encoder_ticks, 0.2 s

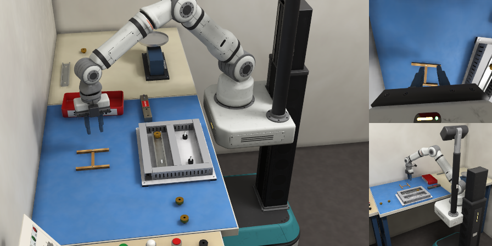R joints -26 37 81 0 62 106, 612 269 934, 0 0 -100, -99 -17 0, 32. Torso joints 431. Base. Camera 529 1731 1959, -12 -81 -57, -99 15 0
1753,2467,2973,2049,2753,3255,32,431,0,0,2048

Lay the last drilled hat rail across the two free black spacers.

1771,2449,2971,2049,2772,3239,32,431,0,0,2048
